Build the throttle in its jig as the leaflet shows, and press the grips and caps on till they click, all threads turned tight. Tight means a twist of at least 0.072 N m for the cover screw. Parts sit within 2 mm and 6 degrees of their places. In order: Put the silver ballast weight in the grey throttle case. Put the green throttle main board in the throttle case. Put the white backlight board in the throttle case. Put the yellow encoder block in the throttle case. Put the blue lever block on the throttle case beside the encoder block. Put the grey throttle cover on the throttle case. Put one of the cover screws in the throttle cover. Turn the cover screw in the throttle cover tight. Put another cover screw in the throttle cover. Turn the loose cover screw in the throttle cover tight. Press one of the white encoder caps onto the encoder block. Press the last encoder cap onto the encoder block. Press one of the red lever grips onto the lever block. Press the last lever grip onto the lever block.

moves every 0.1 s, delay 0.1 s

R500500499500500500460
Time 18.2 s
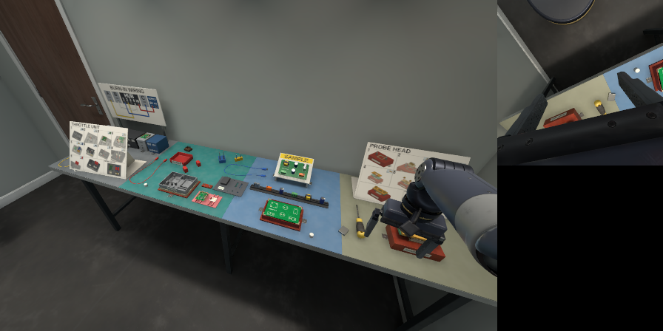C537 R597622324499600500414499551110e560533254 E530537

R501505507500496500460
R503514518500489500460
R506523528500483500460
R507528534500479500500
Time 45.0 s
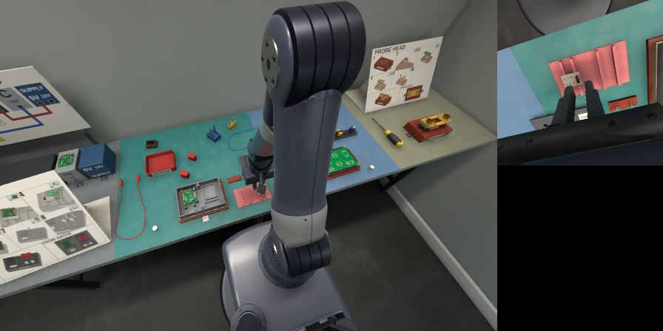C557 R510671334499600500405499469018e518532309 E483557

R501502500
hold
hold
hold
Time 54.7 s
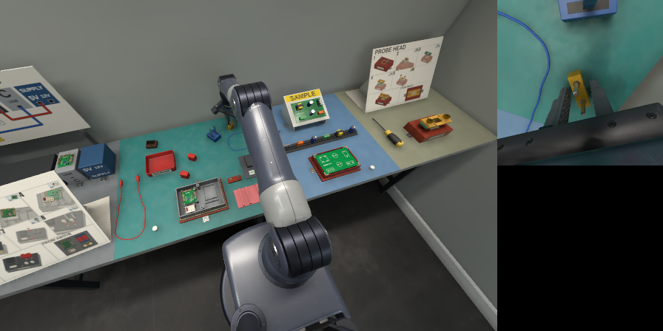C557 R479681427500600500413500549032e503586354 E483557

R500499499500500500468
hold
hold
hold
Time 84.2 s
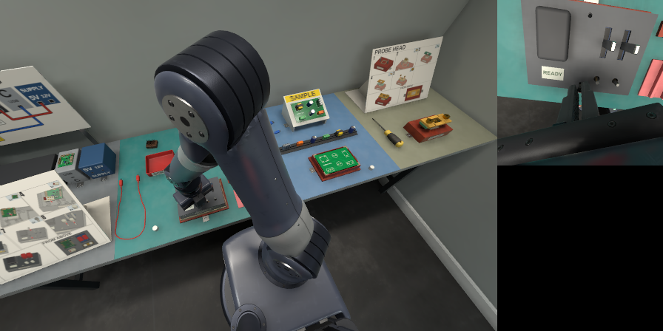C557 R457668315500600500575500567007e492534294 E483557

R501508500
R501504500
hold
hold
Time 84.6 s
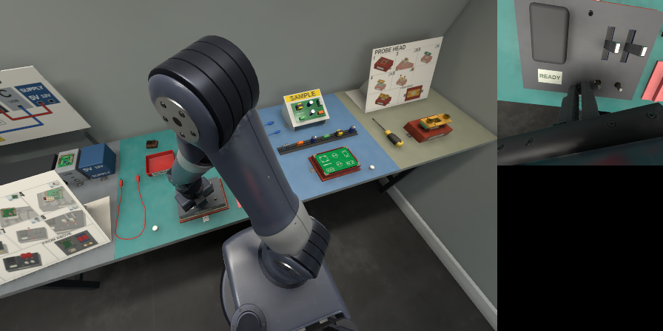C557 R457671315499600500575500567007e489536296 E483557

R501501500500523500500
R501501500500545500500
R501501500500553500500
R501501500499554500500
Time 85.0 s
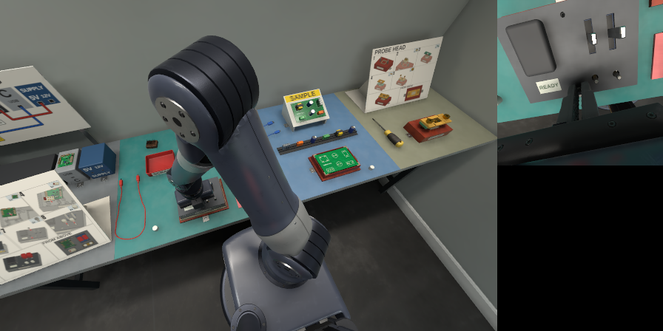C557 R457671315500600500596500529007e489536296 E483557

R501500500499554500500
R501500500500554500500
R501500500500554500500
R501500500500553500500
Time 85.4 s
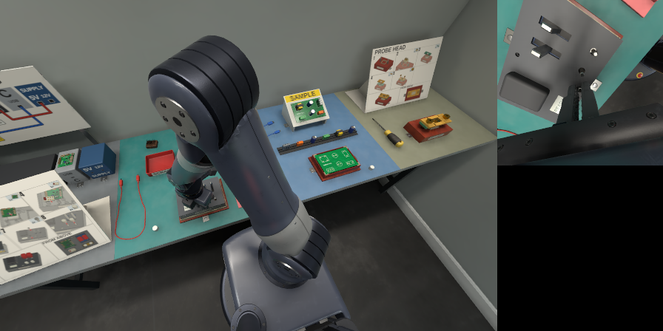C557 R458671315500600500586500450007e489536296 E483557

R500500500500554500500
R500500500500554500500
R500500500500553500500
R500500500500553501500
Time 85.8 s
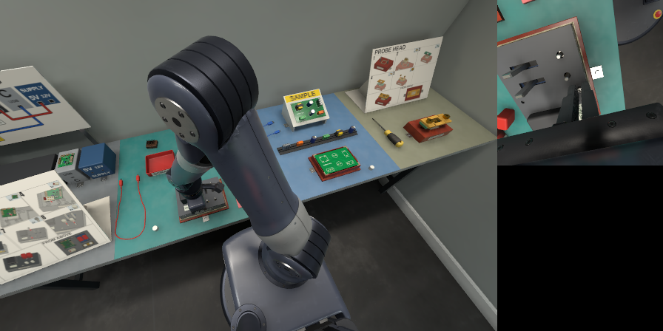C557 R458671315500600500523500403007e489536296 E483557

R500500500500553501500
R500500500500553500500
R500500500500554500500
R500500500500553501500
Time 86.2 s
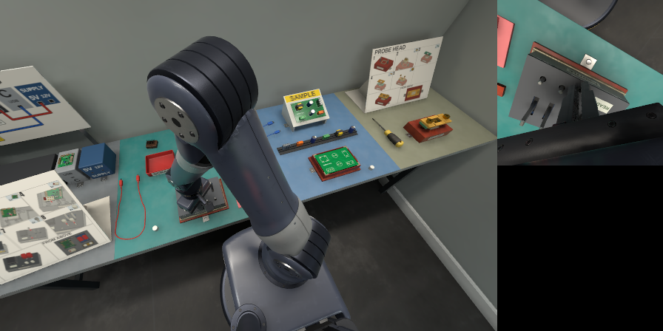C557 R458671315501600500445500416007e489536296 E483557

R500500500500554501500
R501500500500553501500
R501500500500554501500
R501500500500554500500
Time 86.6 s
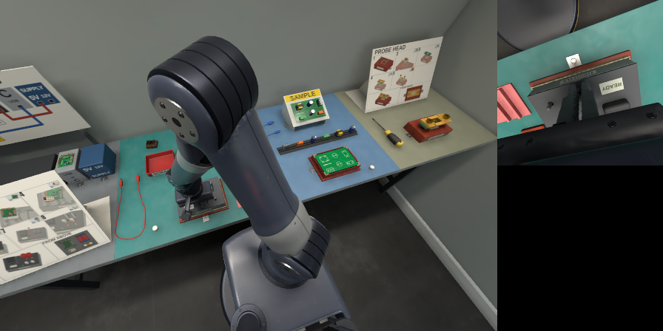C557 R458671315500600500401500483007e489536296 E483557

R501500500500553500500
R501500500500553501500
R501500500500554501500
R501500500500553500500
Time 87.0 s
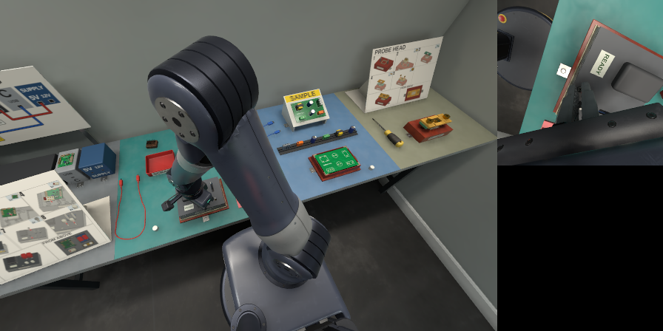C557 R458671315500600500420500561007e489536296 E483557

R501500500500553500500
R501500500500553500500
R501500500500554500500
R501500500500549500500
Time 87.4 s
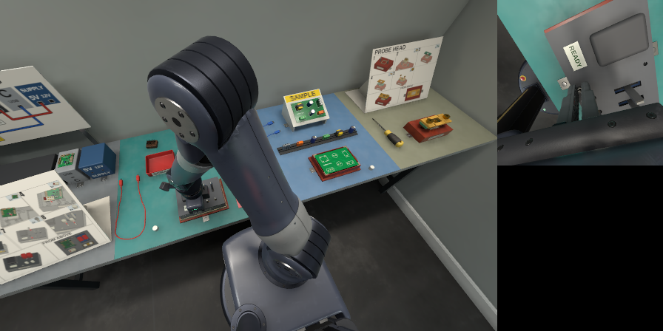C557 R458671315500600500489500599007e489536296 E483557

R501500500500530500500
R501500500500511500500
hold
hold
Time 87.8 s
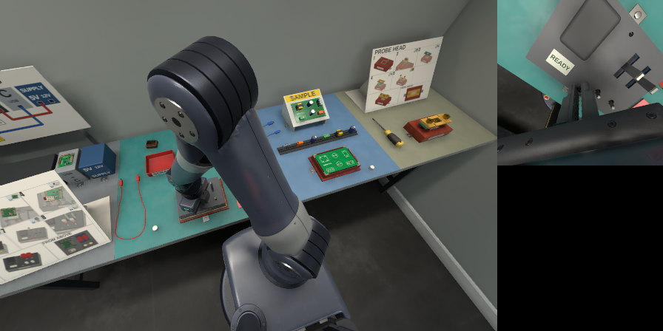C557 R457671315500600500527500596007e489536296 E483557

R501500500500500500510
R501500500500500500506
hold
hold
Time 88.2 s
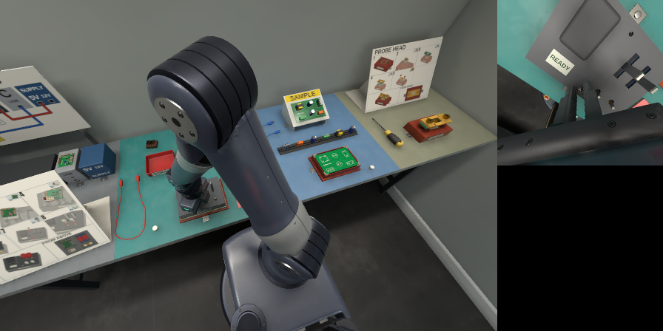C557 R458671315500600500527500596013e489536296 E483557

R501499500500496501500
R501499500500477501500
R501500500500457500500
R501500500500449500500
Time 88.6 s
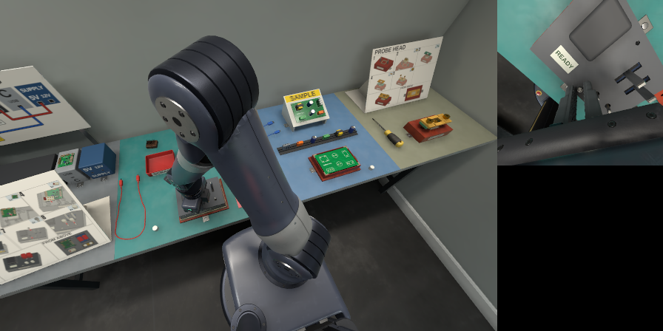C557 R458671315499600500503500600013e489536296 E483557

R501500500500446500500
R501499500500446500500
R500500499500446500500
R501500500500447500500
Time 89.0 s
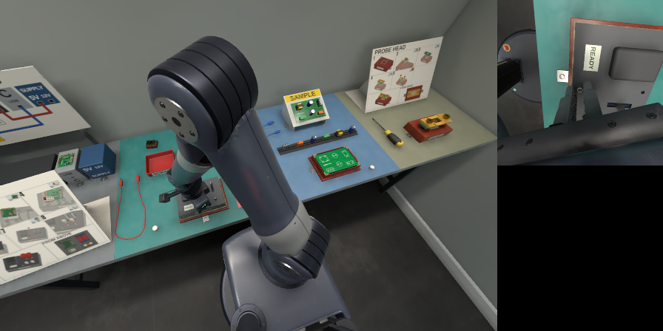C557 R458671315500600500429500571013e489536296 E483557

R501500500500447500500
R501499500500447500500
R501499500500446500500
R501500500500446500500
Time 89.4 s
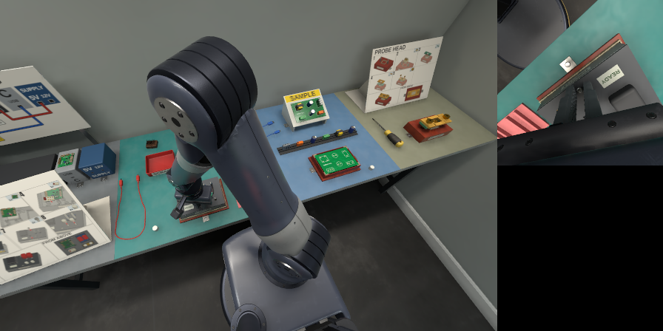C557 R457671315500600500400500498013e489536296 E483557

R501500500500446500500
R501500500500446500500
R501500500500447500500
R501500500500447500500
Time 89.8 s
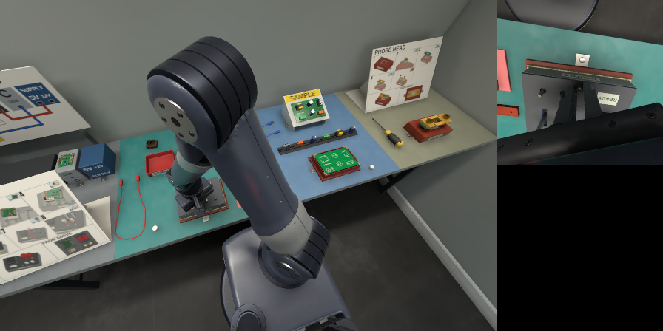C557 R457671315500600500434500425013e489536296 E483557

R501499500500447500500
R501499500500448500500
R501500500500447500500
R501500500500446500500
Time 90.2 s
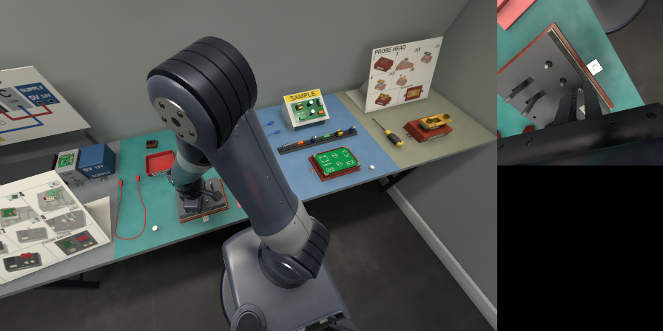C557 R458671315500600500509500400013e489536296 E483557

R501500500500447500500
R501499500500447500500
R501499500500446500500
R501500500500446501500
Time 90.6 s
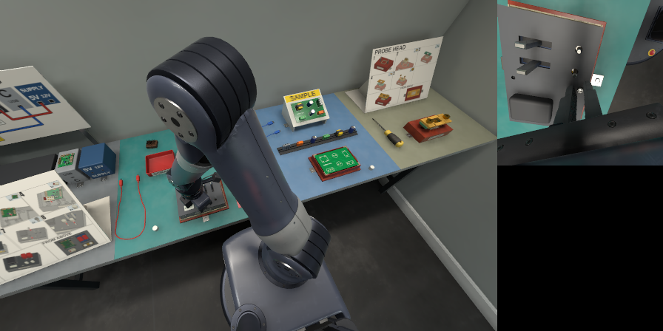C557 R458671315500600500578500438013e489536296 E483557

R501500500500446501500
R501500500500446500500
R501500500500446500500
R501500499500447500500
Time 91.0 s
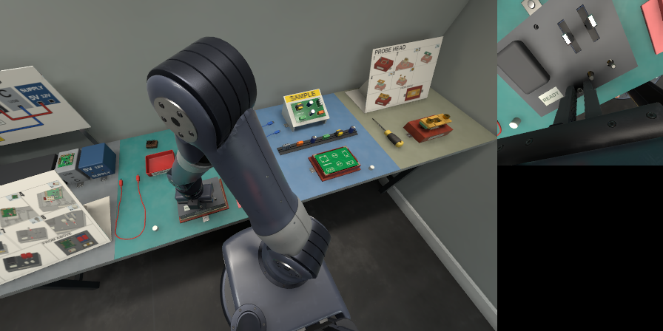C557 R457672315500600499599500515013e489536296 E483557

R501499500500450500500
R501499500500469500500
hold
hold
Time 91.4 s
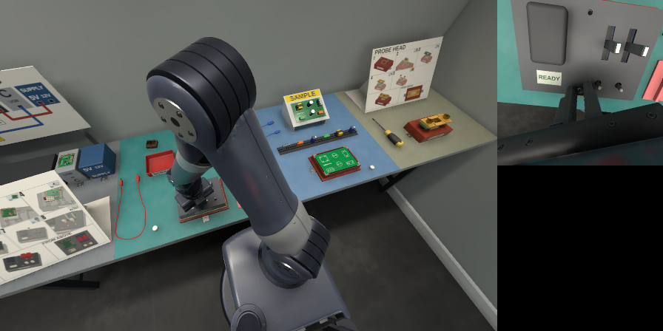C557 R458672315500600499575500567013e488536296 E483557

R501500500500500501486
hold
hold
hold
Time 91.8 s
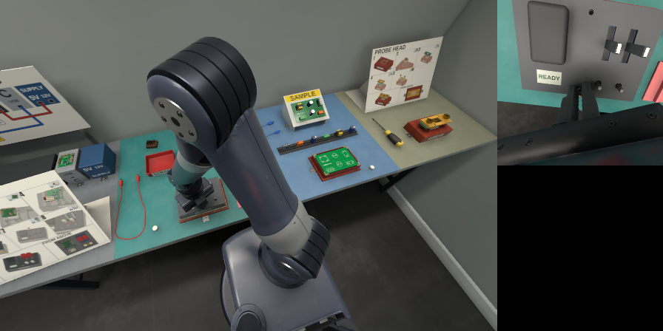C557 R458672315500600499574501567008e489536296 E483557

R500499500500504500500
R500499500500523500500
R501499500500543500500
R501499500500552500500
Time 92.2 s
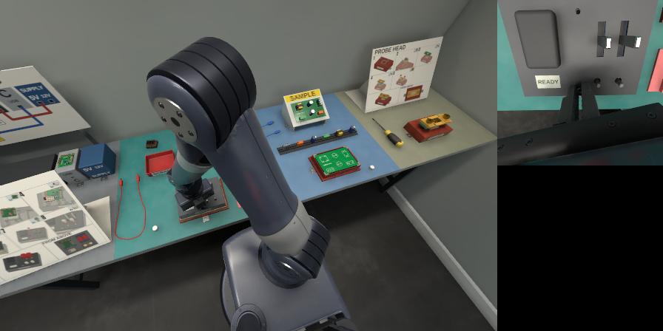C557 R458672315500600499588501547008e488536296 E483557

R501499500500553500500
R501499500500552500500
R501499500500553500500
R501499500500553500500
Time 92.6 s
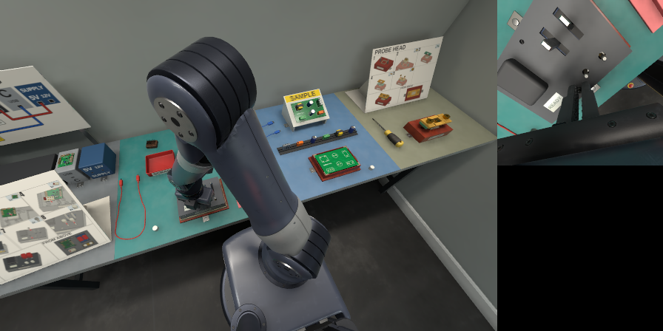C557 R458672315500600500595500469008e489536296 E483557

R501499500500553500500
R501499500500553500500
R501499500500554500500
R501499500500554500500
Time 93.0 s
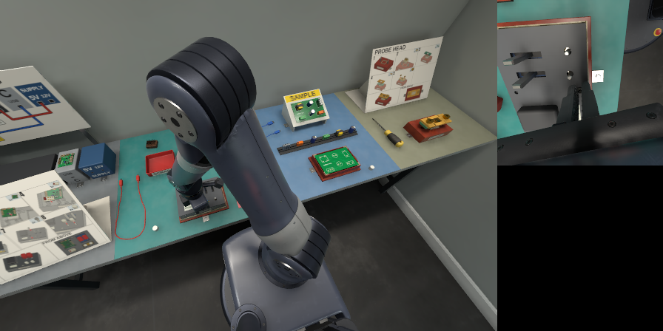C557 R458672315500600500542500409008e489536296 E483557

R501499500500553500500
R501499500499554500500
R501499500499554500500
R501499500500553500500
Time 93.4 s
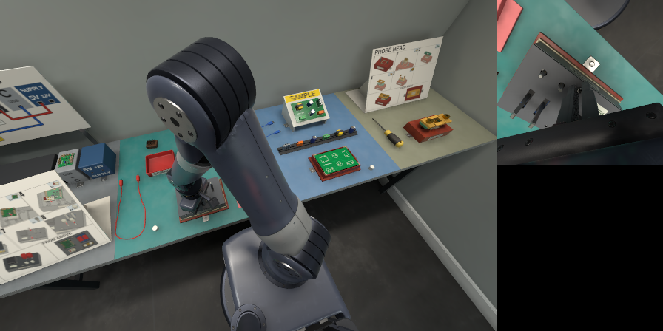C557 R458672315500600499463499407008e488536296 E483557

R501499500500554500500
R501499499500554500500
R501499500500553500500
R501499500500554500500
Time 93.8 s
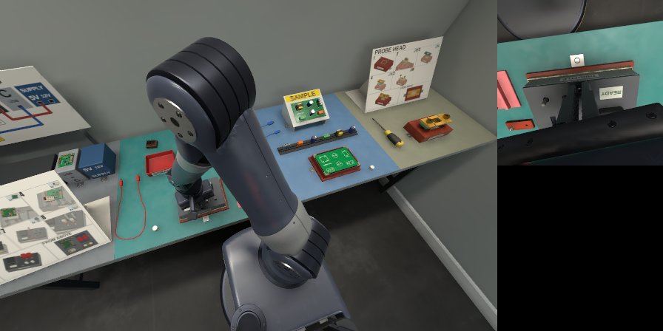C557 R458672315500600500407500464008e488536296 E483557

R501499500500553500500
R501499500500554500500
R501499500500553500500
R501499500500554500500
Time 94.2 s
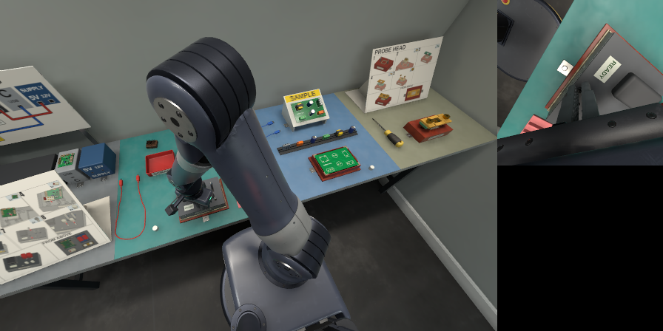C557 R458672315500600499410500543008e488536297 E483557

R501499500500553500500
R500499500500553500500
R500499500500554500500
R500499500500553500500
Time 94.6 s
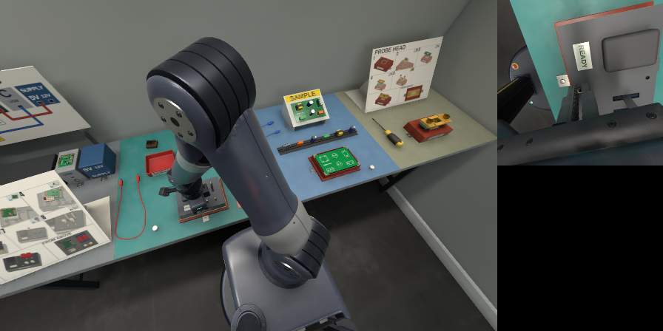C557 R458672315500600499469501595008e488536297 E483557

R501499500500550500500
R501499500501530500500
R501499500501511500500
hold
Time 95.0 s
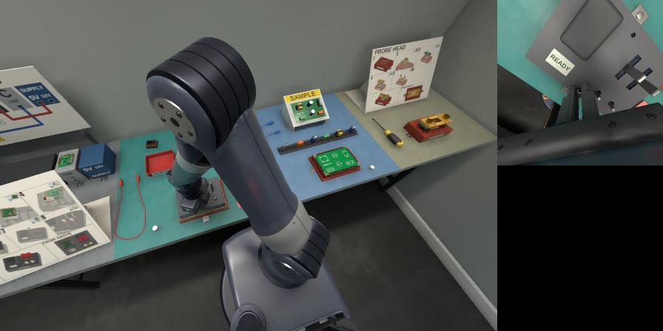C557 R458672315500600500526500597008e488536296 E483557

hold
R500499500500499501510
R500499500500499501506
R501499500500500500500
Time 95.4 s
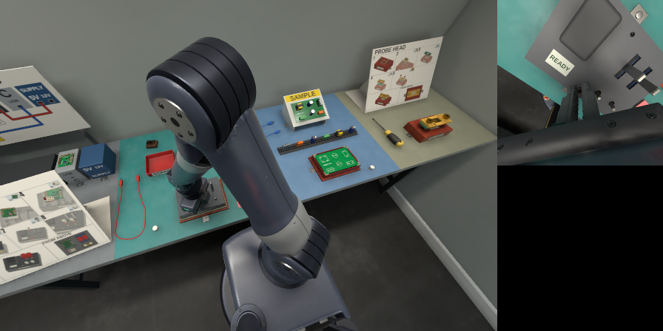C557 R457672315500600500526500597013e488536296 E483557

hold
R501500499500496500500
R501499499500477500500
R501499500500457500500
R501499500500448500500
